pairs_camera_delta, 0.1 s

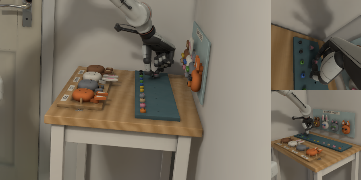R 82 -57 1837, 3 98 20, 58 -18 79, 8, tips 25 45 154, 25 87 156, 9 61 96, -14 57 86, -30 57 78. Base. Camera 460, 8 -96 -28

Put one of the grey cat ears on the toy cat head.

position x=+1 y=-13 z=-5 rotation rx=-0.1 ry=+0.0 rz=+0.0 grip=-8 thumb thumb_x=+0 thumb_y=+3 thumb_z=-1 index index_x=+1 index_y=-4 index_z=-1 middle middle_x=+0 middle_y=+0 middle_z=-3 ring ring_x=-1 ring_y=+1 ring_z=-3 little little_x=+0 little_y=+1 little_z=-2 | base forward=+0 left=+0 turn_left=+0.0
